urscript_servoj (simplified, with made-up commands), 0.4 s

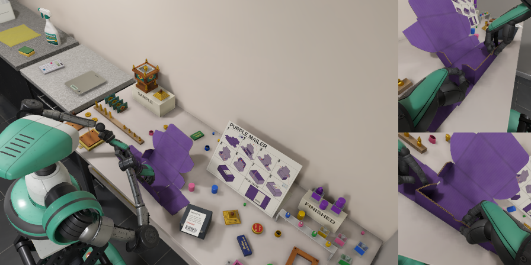R joints 47 25 -60 118 26 -99 61, 413 -6 905, -14 -1 -99, 98 10 -14, 0, tips 15 44 122, 19 56 125, 4 57 123, -13 57 123, -28 56 109. L joints 59 76 -80 111 118 -34 -12, 398 174 872, -31 -50 -81, -86 51 1, 0, tips 32 -78 94, 28 -110 122, 5 -40 64, -10 -37 59, -22 -38 54. Torso joints 279. Base. Camera -49 -924 2267, 47 53 -71, 79 -62 5
right: servoj([0.8244, 0.4341, -1.0452, 2.0620, 0.4490, -1.7365, 1.0593])
right: rq_move(255)
right: set_thumb([0.015, 0.044, 0.122])
right: set_index([0.019, 0.056, 0.125])
right: set_middle([0.004, 0.057, 0.123])
right: set_ring([-0.013, 0.057, 0.123])
right: set_little([-0.028, 0.056, 0.109])
left: servoj([1.0251, 1.3325, -1.4015, 1.9427, 2.0577, -0.5862, -0.2045])
left: rq_move(255)
left: set_thumb([0.032, -0.078, 0.094])
left: set_index([0.028, -0.110, 0.122])
left: set_middle([0.005, -0.040, 0.064])
left: set_ring([-0.010, -0.037, 0.059])
left: set_little([-0.022, -0.038, 0.054])
set_torso([0.279])
set_base([0.000, 0.000, 0.0000])

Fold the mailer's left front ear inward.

right: servoj([0.8164, 0.4326, -1.0528, 2.0495, 0.4493, -1.7281, 1.0600])
right: set_thumb([0.021, 0.072, 0.107])
right: set_index([0.019, 0.035, 0.115])
right: set_middle([0.004, 0.053, 0.122])
right: set_ring([-0.013, 0.053, 0.121])
right: set_little([-0.027, 0.056, 0.109])
left: servoj([1.0785, 1.1677, -1.3456, 1.7715, 2.0909, -0.8708, -0.4177])
left: set_thumb([0.033, -0.078, 0.095])
left: set_index([0.029, -0.112, 0.121])
left: set_middle([0.006, -0.040, 0.063])
set_base([0.000, 0.000, -0.0001])
